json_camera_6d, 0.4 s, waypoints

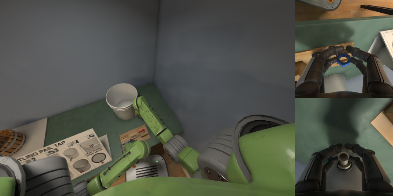R -54 123 834, -4 36 93, -44 83 -34, 4, tips 19 -11 145, 18 10 145, -18 15 145, -18 -16 145. L -138 347 706, -42 35 84, -86 13 -49, 3, tips 18 12 143, 18 -7 141, -18 -24 146, -18 24 146. Base. Camera 815, 0 -58 -81
{"right": {"position": [-0.054, 0.123, 0.834], "rotation": [0.899, 0.418, -0.129, -0.436, 0.833, -0.341], "gripper": 0.004, "thumb": [0.019, -0.011, 0.145], "index": [0.018, 0.010, 0.145], "middle": [-0.018, 0.015, 0.145], "ring": [-0.018, -0.016, 0.145]}, "left": {"position": [-0.138, 0.347, 0.706], "rotation": [0.281, 0.928, -0.246, -0.862, 0.131, -0.490], "gripper": 0.003, "thumb": [0.018, 0.012, 0.143], "index": [0.018, -0.007, 0.141], "middle": [-0.018, -0.024, 0.146], "ring": [-0.018, 0.024, 0.146]}, "base": [0.000, 0.000, 0.000]}

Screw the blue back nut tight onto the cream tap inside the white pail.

{"right": {"position": [-0.055, 0.124, 0.834], "rotation": [0.899, 0.419, -0.129, -0.436, 0.833, -0.341], "gripper": 0.000, "thumb": [0.017, -0.007, 0.143], "index": [0.019, 0.006, 0.143], "middle": [-0.017, -0.004, 0.137], "ring": [-0.016, 0.004, 0.137]}, "left": {"position": [-0.138, 0.346, 0.705], "rotation": [0.281, 0.928, -0.246, -0.862, 0.131, -0.490], "gripper": 0.027, "thumb": [0.018, 0.021, 0.147], "index": [0.018, -0.021, 0.147], "middle": [-0.018, -0.019, 0.147], "ring": [-0.018, 0.019, 0.147]}, "base": [0.000, 0.000, -0.001]}
